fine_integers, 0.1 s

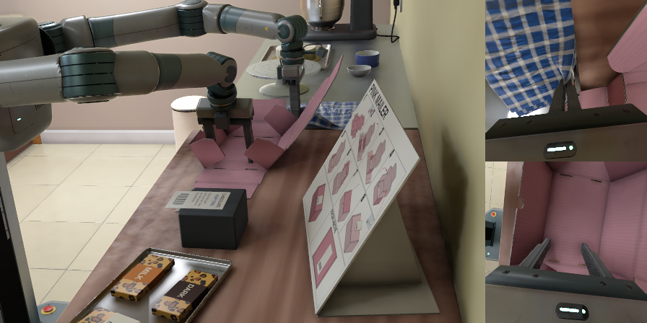R 649 22 18, 0 32 -95, 100 0 0, 79. L 767 313 17, 2 -3 -100, 1 -100 4, 6. Base. Camera 1027 -1434 619, -22 90 -38, 98 21 -6
64867,2186,1808,-20400,-20434,-3390,7933,76682,31348,1725,31063,179,348,570,0,0,0

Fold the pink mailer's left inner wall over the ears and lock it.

64982,2216,1604,-20399,-20429,-3374,7936,76603,31414,1500,31173,181,120,0,11,-14,-2
